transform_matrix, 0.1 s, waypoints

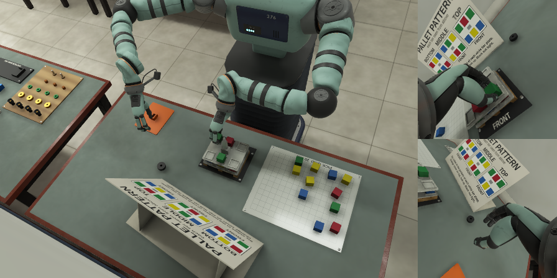R 560 -250 149, -5 14 -99, 94 33 0, 38, tips 12 13 105, 18 64 105, 3 64 105. L 481 -25 75, 0 -1 -100, -100 0 0, 19, tips 14 -25 104, 17 -57 106, 3 -57 105. Base. Camera 1024 313 1008, -46 -32 -83, -43 89 -11
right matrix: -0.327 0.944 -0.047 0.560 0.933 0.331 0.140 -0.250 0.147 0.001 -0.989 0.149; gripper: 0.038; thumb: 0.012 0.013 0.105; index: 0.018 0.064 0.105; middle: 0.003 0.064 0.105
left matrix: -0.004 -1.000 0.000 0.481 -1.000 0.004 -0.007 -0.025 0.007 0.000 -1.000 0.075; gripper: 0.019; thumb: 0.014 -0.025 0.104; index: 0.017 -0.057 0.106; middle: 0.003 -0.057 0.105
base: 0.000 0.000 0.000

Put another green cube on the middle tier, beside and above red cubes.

right matrix: -0.328 0.944 -0.045 0.560 0.932 0.331 0.147 -0.249 0.154 0.006 -0.988 0.149; gripper: 0.039; thumb: 0.013 0.013 0.105; index: 0.019 0.064 0.105
left matrix: -0.003 -1.000 -0.001 0.481 -1.000 0.003 -0.007 -0.025 0.007 0.001 -1.000 0.075; gripper: 0.006; thumb: 0.015 -0.025 0.104; index: 0.017 -0.057 0.107; middle: 0.003 -0.056 0.105
base: 0.000 0.001 -0.001
